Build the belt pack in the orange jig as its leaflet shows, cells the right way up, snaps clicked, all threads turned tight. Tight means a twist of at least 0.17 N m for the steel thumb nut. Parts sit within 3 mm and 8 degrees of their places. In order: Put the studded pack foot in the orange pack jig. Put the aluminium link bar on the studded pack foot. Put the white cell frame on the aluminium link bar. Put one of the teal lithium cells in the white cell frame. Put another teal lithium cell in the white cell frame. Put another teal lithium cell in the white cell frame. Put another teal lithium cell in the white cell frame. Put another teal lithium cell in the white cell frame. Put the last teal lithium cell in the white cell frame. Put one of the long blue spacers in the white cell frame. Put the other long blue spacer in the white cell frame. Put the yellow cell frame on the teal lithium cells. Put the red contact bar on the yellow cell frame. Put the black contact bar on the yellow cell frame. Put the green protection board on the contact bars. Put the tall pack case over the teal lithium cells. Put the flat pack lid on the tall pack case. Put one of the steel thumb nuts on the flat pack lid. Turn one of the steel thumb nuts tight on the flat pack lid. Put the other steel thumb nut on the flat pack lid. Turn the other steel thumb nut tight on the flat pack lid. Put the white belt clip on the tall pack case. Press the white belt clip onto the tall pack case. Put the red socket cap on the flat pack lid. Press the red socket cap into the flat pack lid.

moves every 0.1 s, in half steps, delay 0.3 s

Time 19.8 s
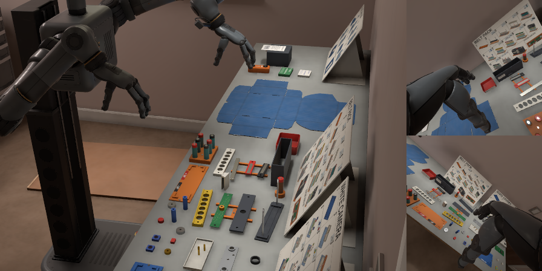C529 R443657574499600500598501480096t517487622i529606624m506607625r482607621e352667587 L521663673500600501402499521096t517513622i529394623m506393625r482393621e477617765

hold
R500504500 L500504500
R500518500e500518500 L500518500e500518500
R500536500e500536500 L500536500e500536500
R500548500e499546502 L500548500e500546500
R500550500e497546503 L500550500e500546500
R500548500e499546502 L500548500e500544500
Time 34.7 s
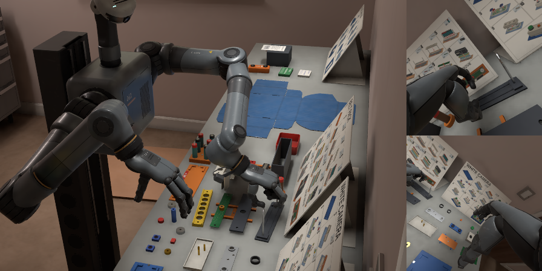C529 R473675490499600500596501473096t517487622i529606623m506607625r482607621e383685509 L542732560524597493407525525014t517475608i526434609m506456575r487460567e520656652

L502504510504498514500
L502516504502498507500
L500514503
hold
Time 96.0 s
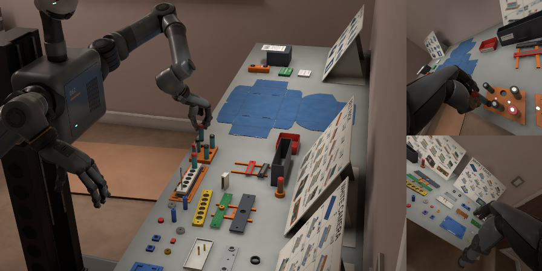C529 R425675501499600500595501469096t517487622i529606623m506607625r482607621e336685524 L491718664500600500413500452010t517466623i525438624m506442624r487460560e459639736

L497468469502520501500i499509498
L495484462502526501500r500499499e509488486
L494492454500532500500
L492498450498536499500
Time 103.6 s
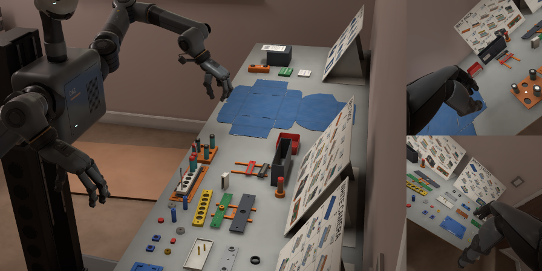C529 R425675501499600500595501469096t517487622i529606623m506607625r484582621e336685524 L507699686500600500407500536024t517473624i525433625m506433624r487460567e421636755

Rr500500495
Rt500503501i500498501m500497500r500500498
R500496500t500508502i499492501m500492500
R500494500t500512502i499489501m500488500
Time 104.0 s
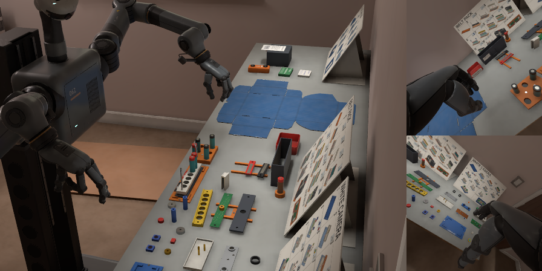C529 R425675501499600500595501469096t517487622i529606623m506607625r487540569e336685524 L507699686500600500407500536024t517473624i525433625m506433624r487460567e421636755

Rt500511501i499488500m500488500
Rt500511500i499489500m500488500
Rt500509500i499488500m500488500
Rt500510500i499488500m500488500
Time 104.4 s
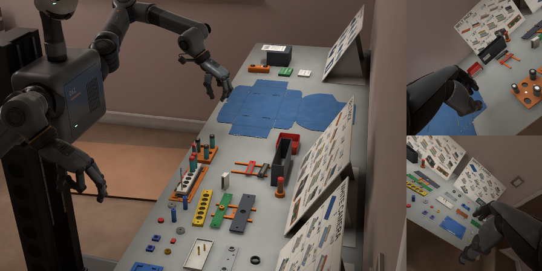C529 R425674501499600500595501469088t517495624i528598625m506599625r487540567e336685524 L507699686500600500407500536024t517473624i525433625m506433624r487460567e421636755

Rt500511500i499489500m500488500
Rt500510500i499488500m500488500
Rt500509500i499489500m500488500
Rt500509500i499495500m500495500
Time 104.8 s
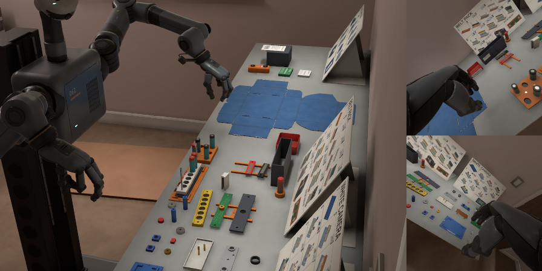C529 R425674501499600500595501469060t517507624i527583625m506584625r487540567e336685523 L507699686500600500407500536024t517473624i525433625m506433624r487460567e421636755

Rt500502500
Rt501511498i499492499m500493498r500500499
R503500503t500502500i500498500m500498500r500501500
R507500504501496498500t500507498i500497499m500497499
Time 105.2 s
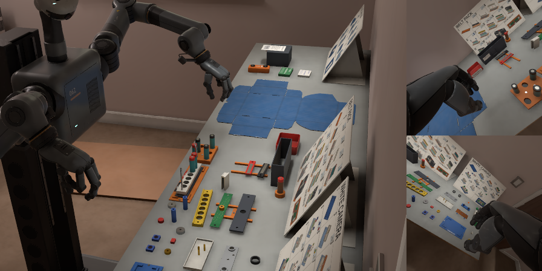C529 R425674501499600500595501469035t517519624i526570625m506571625r487540567e336685523 L507699686500600500407500536024t517473624i525433625m506433624r487460567e421636755

R512498507504494498500t501519495i499492498m500492498r500500498e514506496
R518498510505492497500t499500500i500502500m500501500r500499500e522510492 Le503508503
R524498512505490497500m500503501e525512492
R529498516505488497500e529508490
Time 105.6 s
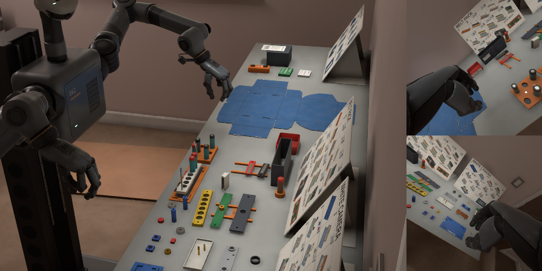C529 R425674502500600501596500470026t517525623i525567624m506568624r487541566e336685523 L507699686500600500407500536024t517473624i525433625m506433624r487460567e421636755

R532494521507486498500e536508488
R538492526508484496500e541512487
R543490530509480495500e547510487
R546488532509478495500e553508486
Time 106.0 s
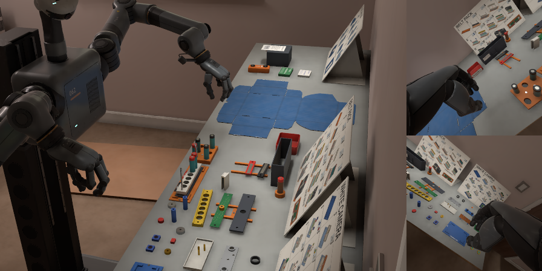C529 R429674504502600504597499476024t517527623i525567624m506567624r487540566e342687522 L507699686500600500407500536024t517473624i525433625m506433624r487460567e421637755

R549486538509478495500e560506487
R554484544511480496500e564504488
R558484553515480497500e569502489
R563484559518482500500e576504493
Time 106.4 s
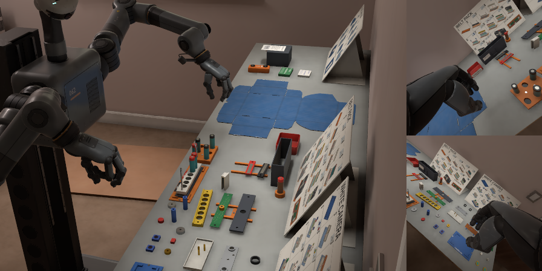C529 R439672511504599512600497491027t516525623i525569624m506568624r487540566e352688518 L507699686500600500407500536024t517473624i525433625m506433624r487460567e421637756

R567486570523486503500e585504497
R574488584529492508500e591502502
R579490599534496515500e599502509
R579488614533500522500e604496515
